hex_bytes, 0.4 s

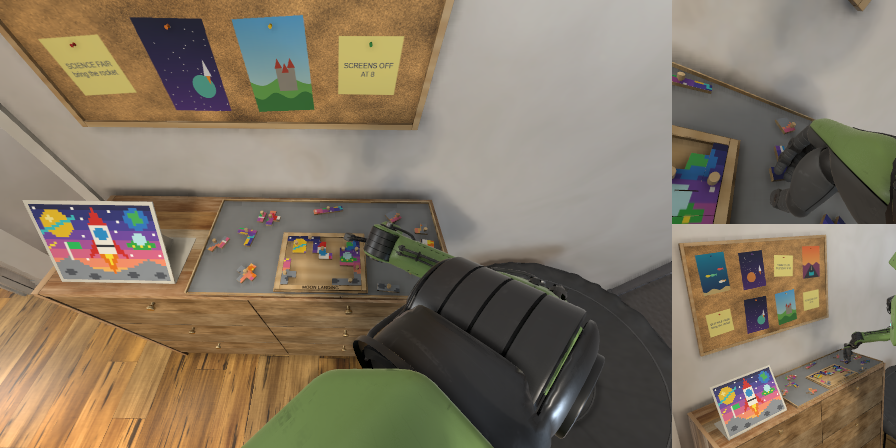R 141 645 413, 2 100 6, 46 -6 89, 18, tips 15 30 124, 24 63 125, 7 63 125, -10 40 66. Base. Head -40 52. Camera 709, 0 79 62, 100 0 0

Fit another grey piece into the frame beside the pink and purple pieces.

8BCA7E8388057C4B67D1D800800800800800800800800800800800800800800800800800
